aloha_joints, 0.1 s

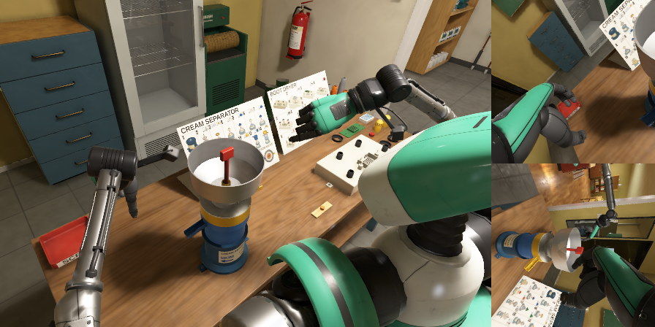R joints 105 42 -58 121 97 -65 -39, 428 27 1181, 64 23 -73, -34 94 0, 34, tips 15 13 125, 15 81 126, 6 43 74, -10 40 66, -21 39 59. L joints 65 109 -40 117 92 -67 26, 440 451 1071, 0 0 -100, -99 -16 0, 57, tips 15 -11 124, 24 -83 125, 6 -83 125, -10 -40 66, -21 -39 60. Torso joints 220. Camera -80 401 1586, 70 -31 -64, -36 -93 6
[1.143, 1.904, -0.694, 2.050, 1.611, -1.164, 0.451, 0.59, 0.015, -0.011, 0.124, 0.024, -0.083, 0.125, 0.006, -0.083, 0.125, -0.010, -0.040, 0.066, -0.021, -0.039, 0.060, 1.829, 0.727, -1.020, 2.107, 1.693, -1.135, -0.689, 0.35, 0.015, 0.013, 0.125, 0.015, 0.081, 0.126, 0.006, 0.043, 0.074, -0.010, 0.040, 0.066, -0.021, 0.039, 0.059, 0.220]

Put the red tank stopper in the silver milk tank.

done
